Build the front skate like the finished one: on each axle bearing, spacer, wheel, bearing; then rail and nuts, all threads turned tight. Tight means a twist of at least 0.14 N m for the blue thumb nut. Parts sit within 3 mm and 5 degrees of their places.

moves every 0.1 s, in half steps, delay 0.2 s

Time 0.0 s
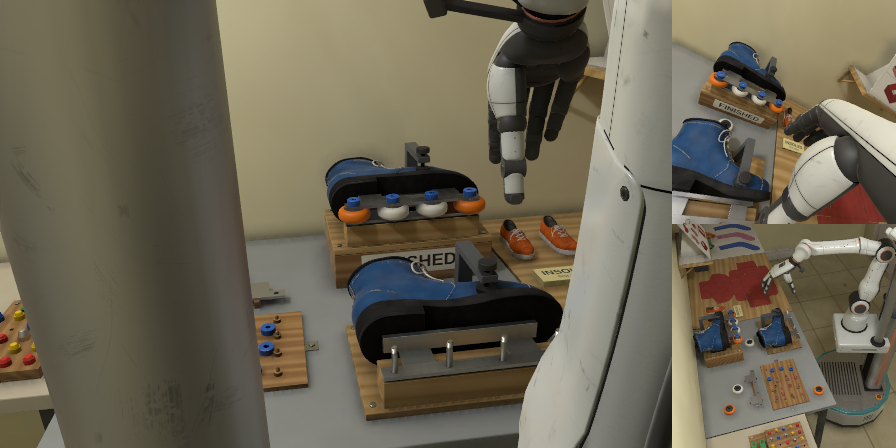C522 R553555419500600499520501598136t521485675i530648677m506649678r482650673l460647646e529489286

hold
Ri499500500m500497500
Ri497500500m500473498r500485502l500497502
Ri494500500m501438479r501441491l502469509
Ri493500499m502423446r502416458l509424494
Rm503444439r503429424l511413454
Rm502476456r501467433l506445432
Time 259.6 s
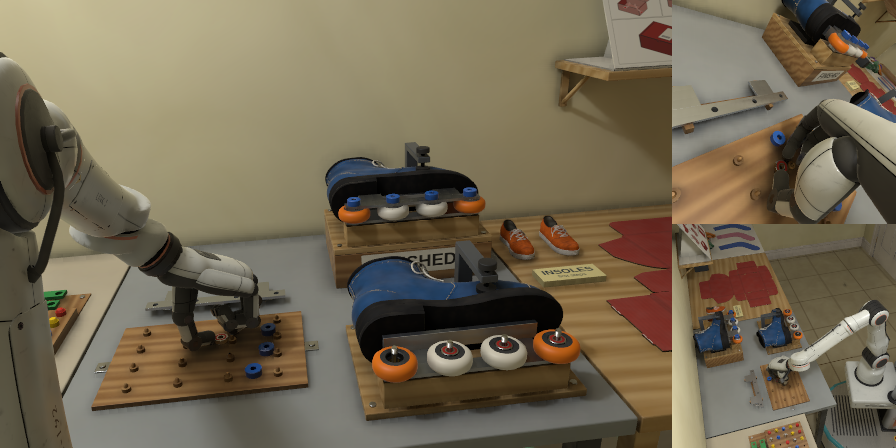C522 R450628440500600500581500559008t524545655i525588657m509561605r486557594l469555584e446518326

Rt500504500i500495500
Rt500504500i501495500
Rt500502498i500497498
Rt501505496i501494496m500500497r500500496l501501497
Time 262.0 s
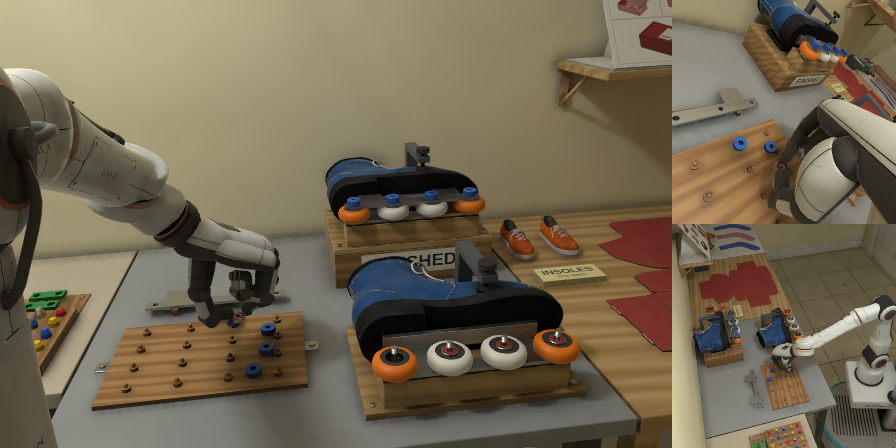C522 R462612432500600500581500559005t525547655i525582657m509564589r486560580l469559573e450516311

R579444445t501510496i502490495
R583452442t501511495i502489494
R585468442
R589480439
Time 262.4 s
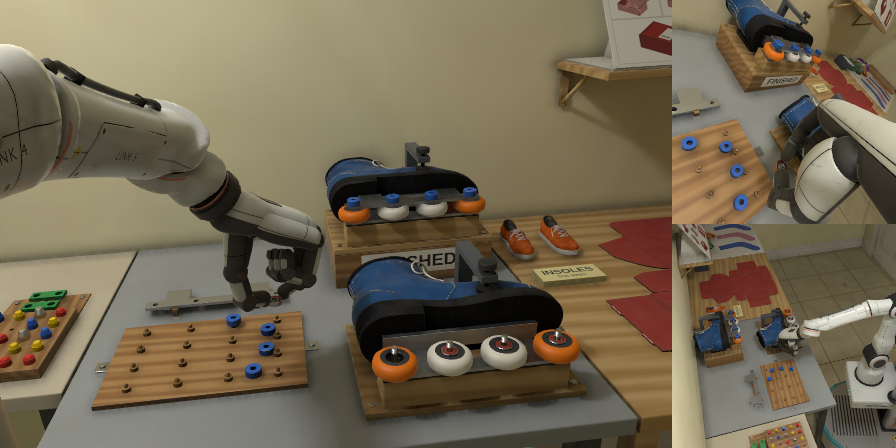C522 R478600421500600500580500559005t525547655i526582657m509564589r485561579l469559573e450515296

R591492439
R587500442
R576512448
R563520456
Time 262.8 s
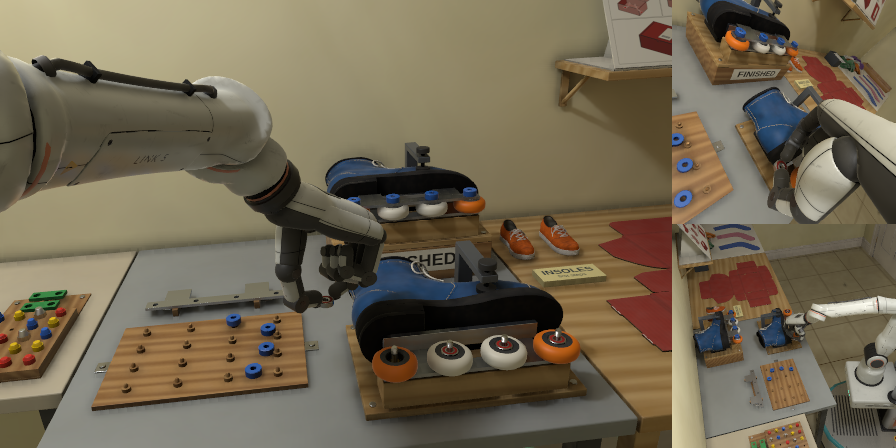C522 R497595408499600500580501559005t525547655i526582657m509564589r485561579l469559573e446517286

R548526471499502496500
R534524484
R517516493
hold
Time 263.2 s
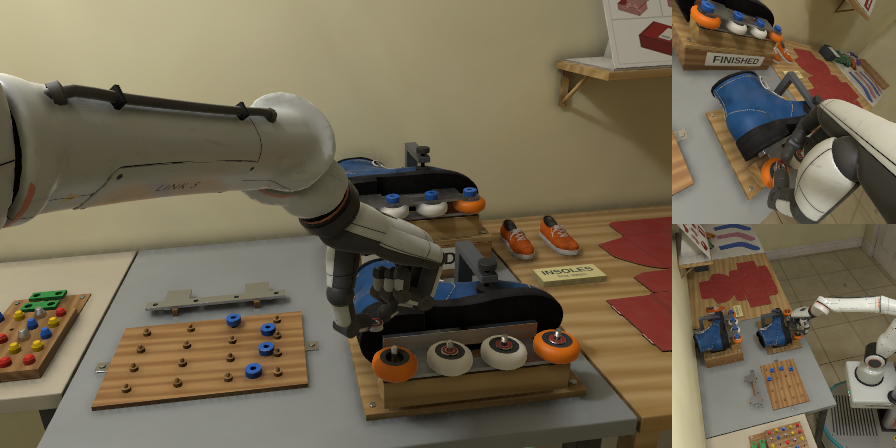C522 R510599399499600500581501559005t525547655i526582657m509564589r485561579l469559573e441518284

Rt500510496i501491495
Rt500506498i501494497l500500499
Rt500505498i501495497
hold
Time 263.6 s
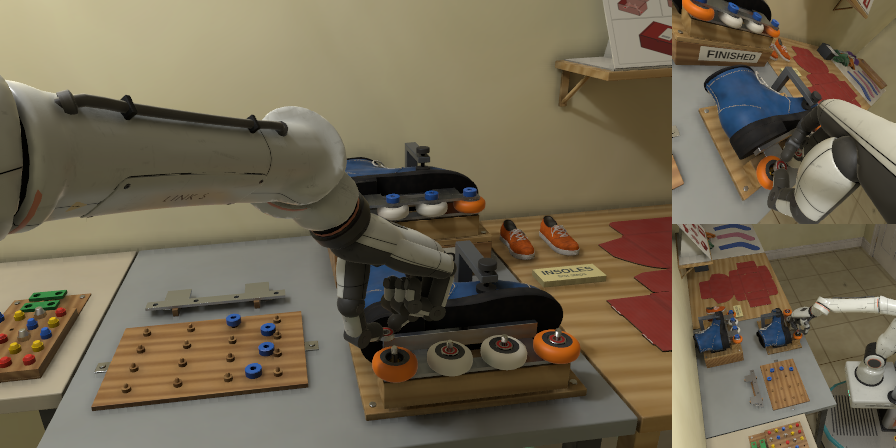C522 R513601398500600500581500559005t525547655i525582657m509564589r485561579l469559573e441517285

R500500500
R500502500l501500500
hold
hold
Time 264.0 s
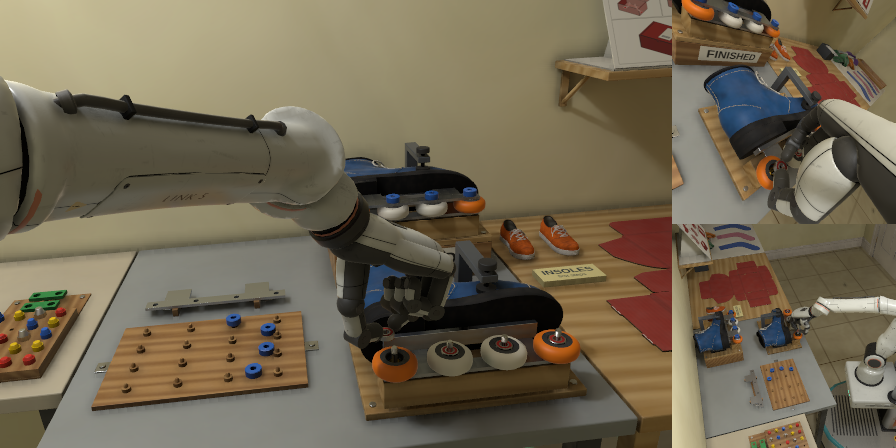C522 R513601398500600500581500559005t524547655i526582657m509564589r485561579l468559572e441517285

hold
R506506499
R510514498
R512514498
R510510498
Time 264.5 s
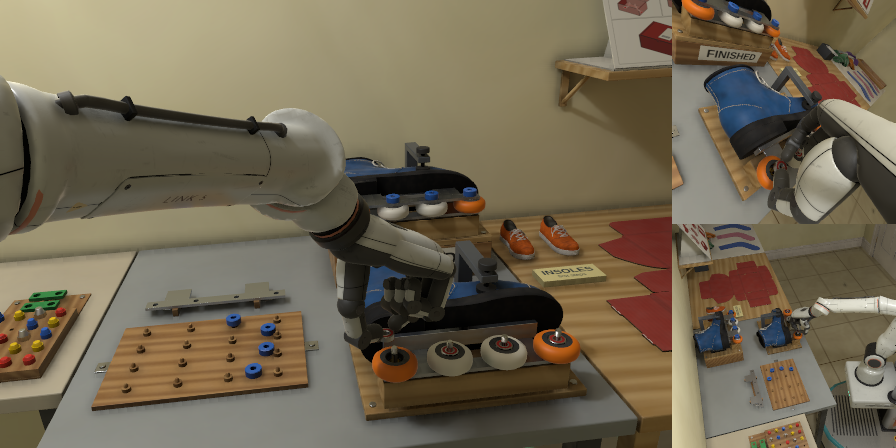C522 R513602398501600500581500559005t524547655i526582657m509564589r485561579l469559572e441517285

R506508499
R504508499
R502504500
hold
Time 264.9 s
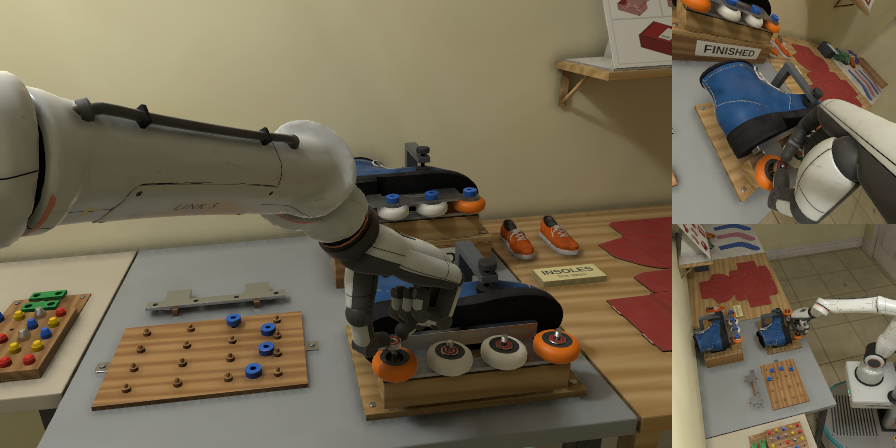C522 R515605398500600499581500559005t524547655i526582657m509564589r485561579l469559572e442517287

hold
R500502500
R500504500
hold
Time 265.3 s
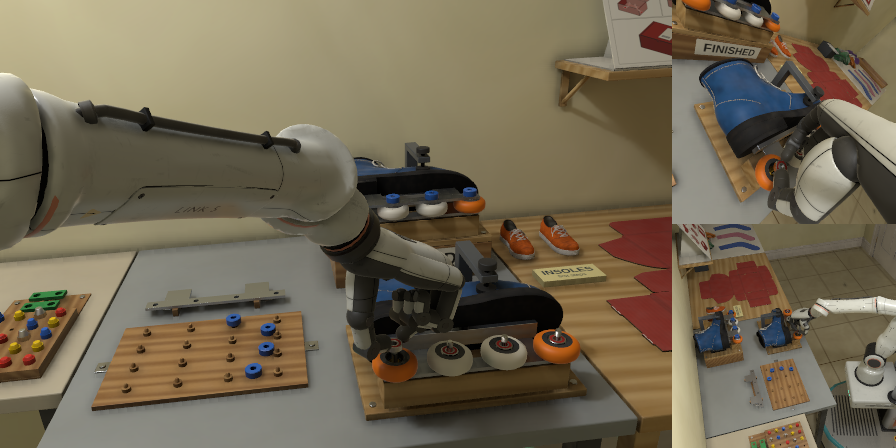C522 R515605398500600500581500559005t524547655i526582657m509564589r485561579l469559572e442517287

hold
hold
R500504500t501507497i501494497m500500501r500500501l501500501
R500508500t501511495i501490495m500500502l501499502
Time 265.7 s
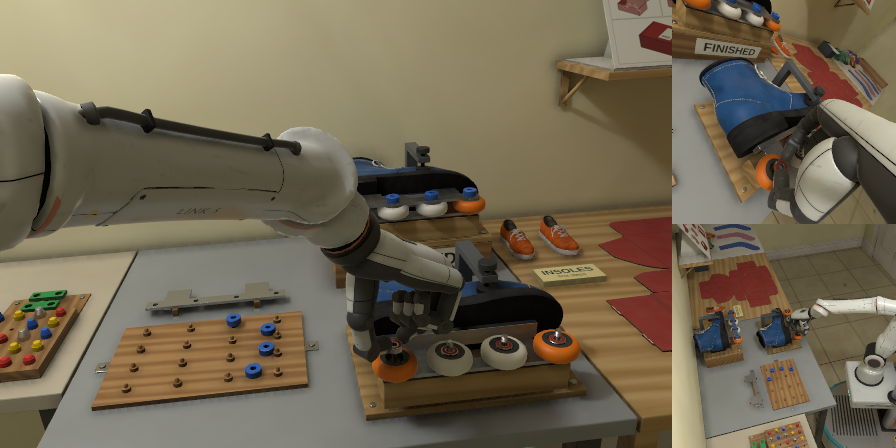C522 R515606398500600499581500559005t524547655i526582657m509564589r485561579l469559572e442517287

R500510500t502514494i502487494l501500501
R500510500m501500500
R500510500m500500499r500501499
R500516500t502516493i503485492
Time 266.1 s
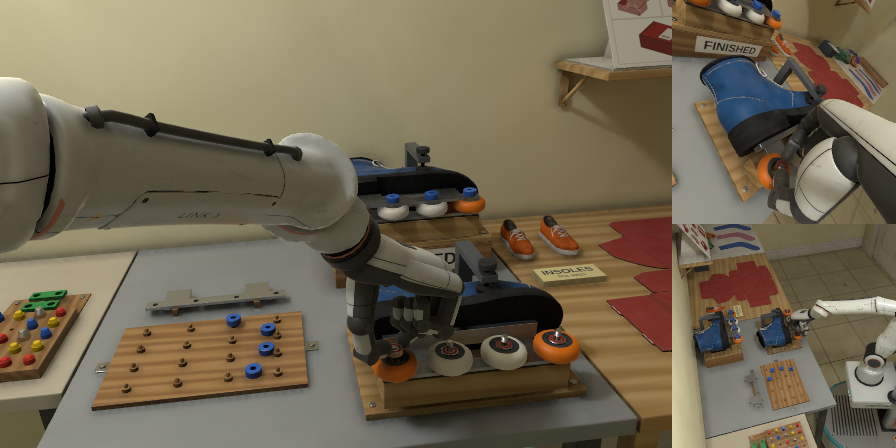C522 R515608398500600500581500559005t525547655i525582657m509564590r485561580l469559573e442517288

R500524500t502519491i504483490l500500499
R500532498t502521490i504480489
R500538498t502524488i504478487
R498540500t503527487i502476486
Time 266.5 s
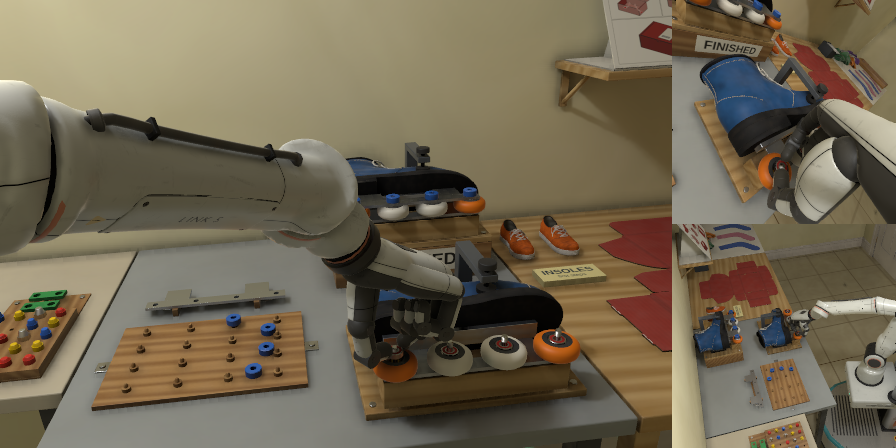C522 R516608398501600500581499559005t525547655i527582656m509564589r486561580l469559572e442517288

R498536498t504529486i503473483
Ri505473484
hold
hold
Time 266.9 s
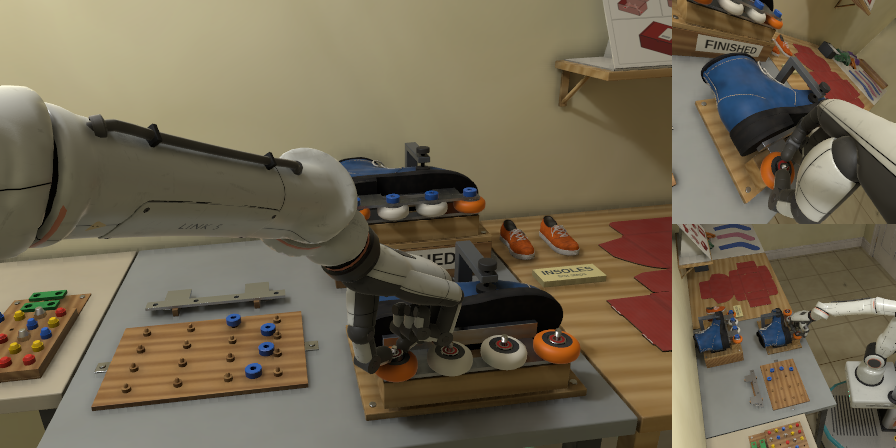C522 R515610398501600501581498559006t523546654i526582656m509564589r486561580l468559572e442517288

R499514496
R499496496t503523491i504479489
R499494496t501508497i501492497
Rt500498499i500500499
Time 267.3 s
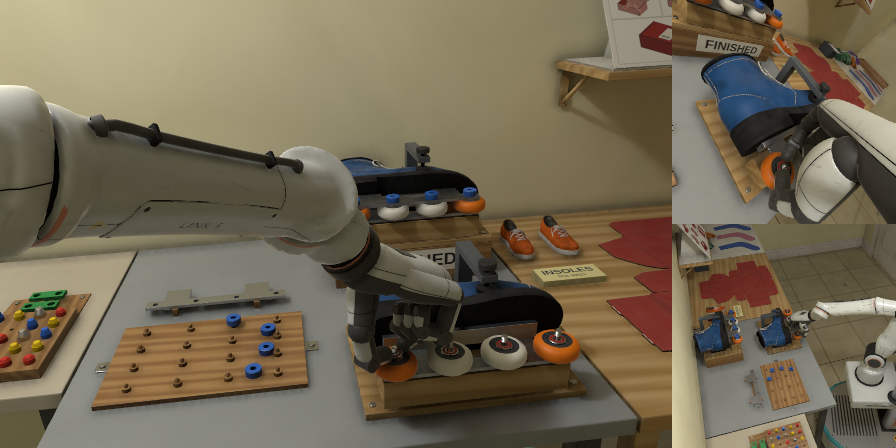C522 R515610398501600501581499559005t523547655i525582657m509564589r486561580l468559572e442517288

R500498500500500500500t499497499i499501499
Rt500497499
R500498498
Rt500501500
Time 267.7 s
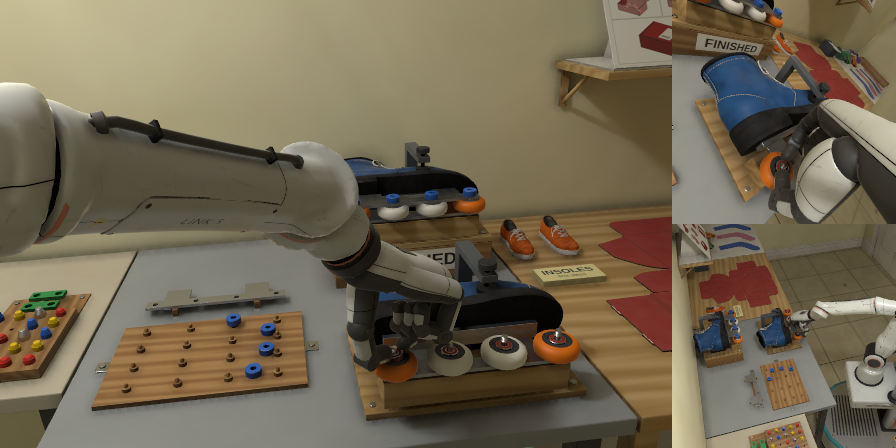C522 R515609398500600500581500559007t523546654i526583657m509564589r486561580l468559572e442517288

hold
Rt500502500
hold
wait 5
R500492498
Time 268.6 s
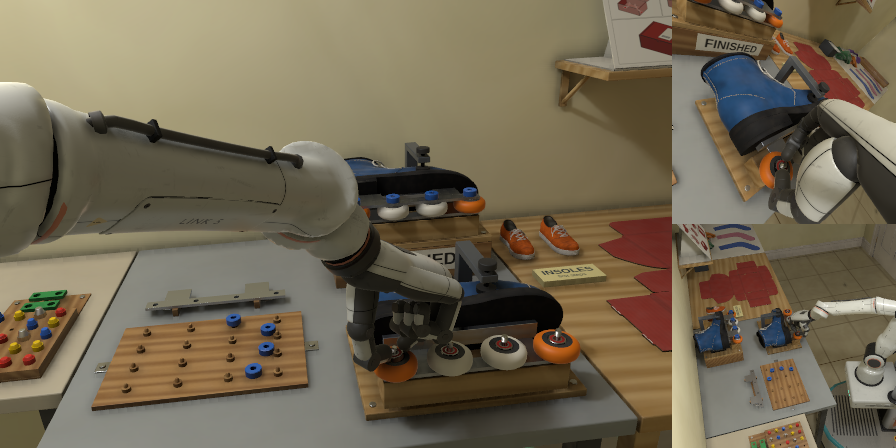C522 R515609398500600500581500559006t523546654i526584657m509564589r486561580l468559572e442517288

R497484496t501503501i500498500m500498516r500496514l502496513
Rt501502500i500498499l502496512
R500496498t502508497i501492496m500499510r500498509l501498508
Rt501503500i500499500m500501504r500500504l500500503
Rt501505498i501495498m500500499r500500499l500501500
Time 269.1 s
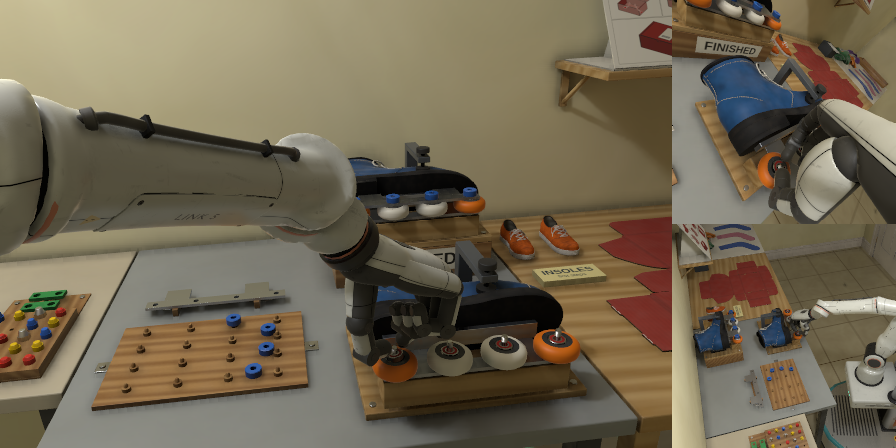C522 R515607397500600500581500559002t524548654i526583657m509561602r486557590l470555582e442517287

Rt501509497i502491496m500500496r500500496l501501497
Rt499499501i499502501m500500501r500500501l501500501
R500504498
R498508498i498505502r500500503l500500502
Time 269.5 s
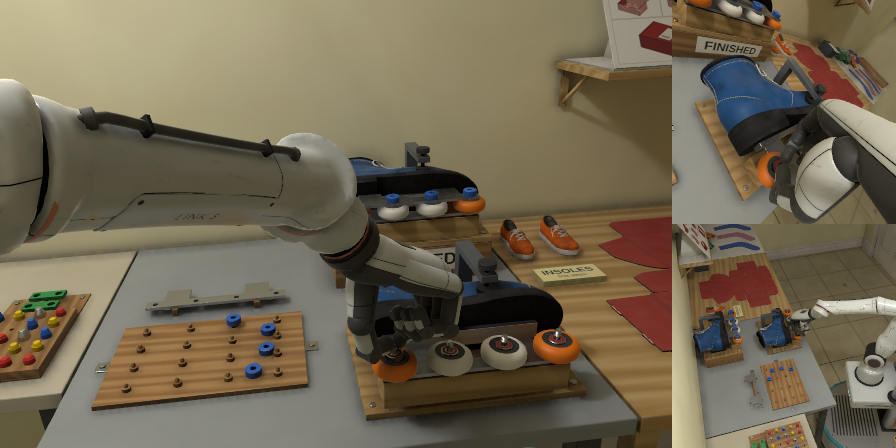C522 R515607397500600500581500559000t525555652i527578655m509561603r486558591l470556583e442517287

R500514498t500496503i500502501r500500501l500500501
R500514500t500499501
R500518498
R500526498
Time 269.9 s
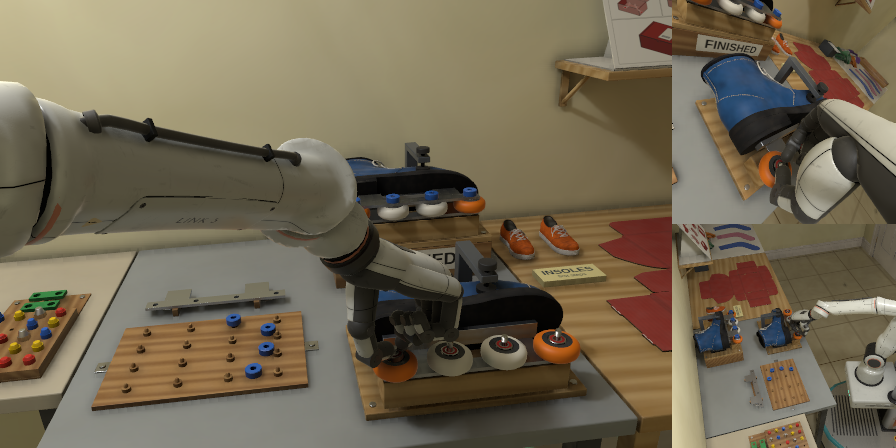C522 R515608397500600500581500559000t524552654i526581656m509562605r486557594l470556585e442517287

R500532498
R498540498t500500501i499501502l500500499
R497546496t502503500i500498500m500500497r500500497l500501497
R499548496t502507499i500495499m500499495r500500496l501500496
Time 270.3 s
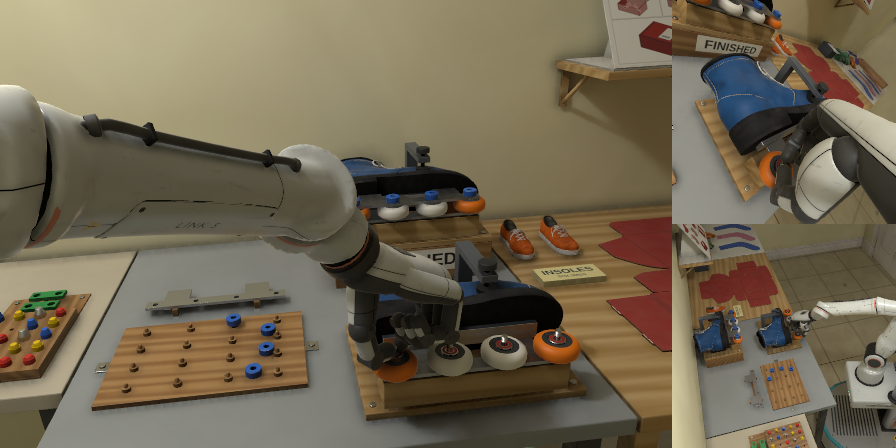C522 R515609398501600501581499559000t524553652i527580654m509562605r486557594l470555585e442517288

Rt503510498i501492498r500500496l501501496
Rt503513497i501490498m500500495r500500496l501501496
Rt503515497i502488497m500500495r500500496l501501496
Rr500501496
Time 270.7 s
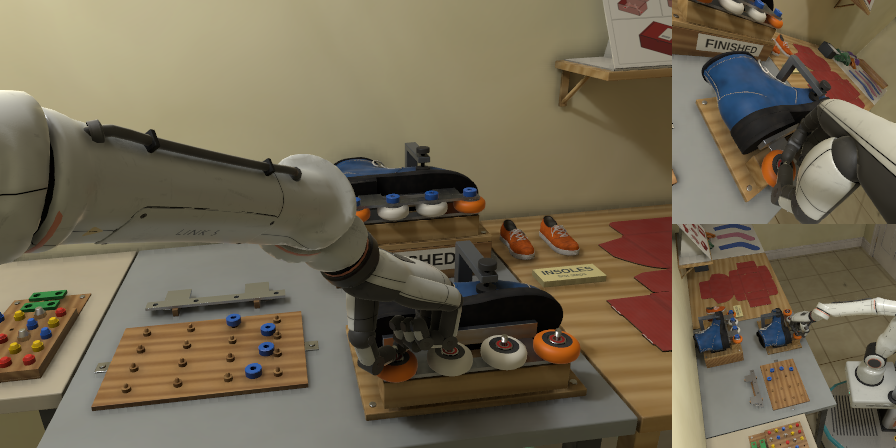C522 R515611398501600502581498559000t523554650i527578652m509561601r486557590l470556581e442517288

R497538496i502489497m500500496r500501496l500501497
R497522496t503514497m500500496r500501496l500501497
R499506496t502510498i501492498m500500497l500500498
R500504498t501502498i500497498m500500501r500500501l501499501
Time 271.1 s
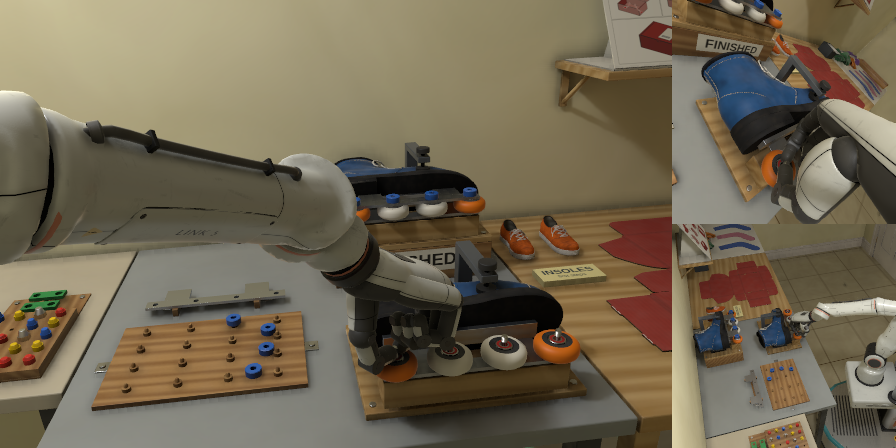C522 R515611398501600502581498559000t523554651i527579652m509561595r486558585l470558576e442517288

R500506498t500498498i500500498m500500503r500499503
Rt500497499i500501499
Rt500497500i500502500r500500501l500500501
Rt500497500i500502500
